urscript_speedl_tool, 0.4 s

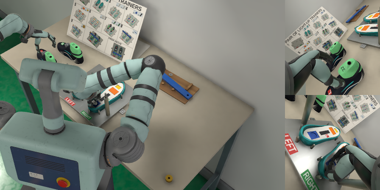R -203 1153 907, -6 99 -11, 47 13 87, 8, tips 15 24 91, 15 52 92, 5 38 54. L -448 1083 1183, 7 99 -10, -81 0 -59, 63, tips 13 -1 104, 18 -77 106, 4 -77 106. Base. Camera 1195, 1 77 64, 100 -1 0

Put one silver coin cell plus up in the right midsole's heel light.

speedl(in_tool([0.000, 0.007, 0.008, 0.00, 0.00, 0.00]), a=5) # right
rq_move(255) # right
set_thumb([0.000, 0.000, 0.000]) # right
set_index([0.000, 0.000, 0.000]) # right
set_middle([0.000, 0.000, 0.000]) # right
speedl(in_tool([0.000, 0.000, 0.000, 0.00, 0.00, 0.00]), a=5) # left
rq_move(56) # left
set_thumb([0.000, 0.000, 0.000]) # left
set_index([0.000, 0.000, 0.000]) # left
set_middle([0.000, 0.000, 0.000]) # left
set_base([0.000, 0.000, 0.000])
